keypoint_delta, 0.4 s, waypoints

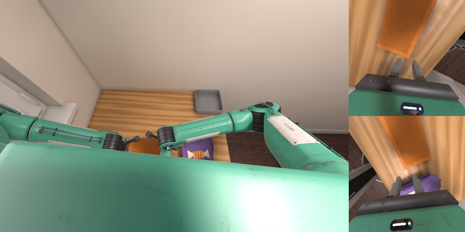R -29 715 205, 0 100 5, 21 -5 98, 31. L -261 761 197, 0 100 5, 26 5 -96, 32. Base. Head 6 60. Camera 856, 0 87 50, 100 0 0

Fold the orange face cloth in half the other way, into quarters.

R561442553480500506523502486 L502506532519500508476502484 B500500500
